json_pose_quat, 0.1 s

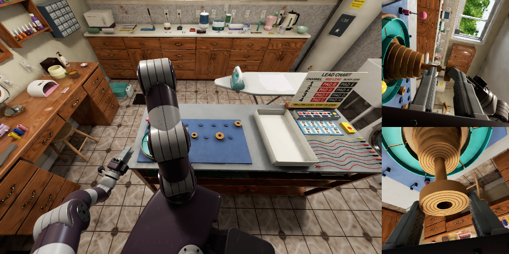R 352 -467 229, 52 -10 -85, 18 98 0, 66. L 408 -281 194, 7 -100 0, 0 0 100, 28. Base. Head -69 52. Camera -31 -72 854, 22 -57 -79, -93 -36 0
{"right": {"position": [0.352, -0.467, 0.229], "rotation": [0.273, 0.088, 0.958, -0.025], "gripper": 0.066}, "left": {"position": [0.408, -0.281, 0.194], "rotation": [0.707, 0.706, 0.024, 0.022], "gripper": 0.028}, "base": [0.000, 0.000, 0.000], "head": [-1.207, 0.908]}

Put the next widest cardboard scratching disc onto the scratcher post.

{"right": {"position": [0.354, -0.466, 0.217], "rotation": [0.272, 0.085, 0.958, -0.024], "gripper": 0.063}, "left": {"position": [0.407, -0.281, 0.194]}, "head": [-1.205, 0.908]}
